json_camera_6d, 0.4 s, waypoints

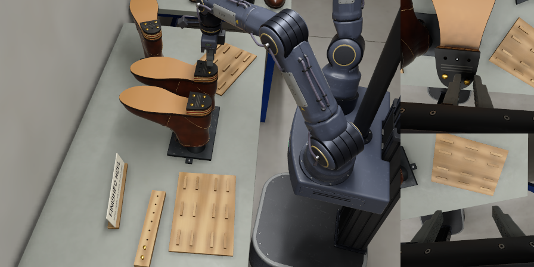R 142 -442 1523, 1 64 77, 27 -74 61, 82. L 34 -243 1399, 1 63 77, 15 -77 63, 20. Base. Camera 1189, -1 -63 -77
{"right": {"position": [0.142, -0.442, 1.523], "rotation": [-0.963, -0.202, 0.176, 0.268, -0.742, 0.615], "gripper": 0.082}, "left": {"position": [0.034, -0.243, 1.399], "rotation": [-0.989, -0.106, 0.102, 0.147, -0.766, 0.625], "gripper": 0.020}, "base": [0.000, 0.000, 0.000]}

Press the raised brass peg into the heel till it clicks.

{"right": {"position": [0.143, -0.442, 1.522], "rotation": [-0.964, -0.201, 0.176, 0.267, -0.742, 0.615], "gripper": 0.082}, "left": {"position": [0.034, -0.242, 1.386], "rotation": [-0.989, -0.107, 0.101, 0.147, -0.767, 0.625], "gripper": 0.020}, "base": [0.000, 0.000, 0.000]}
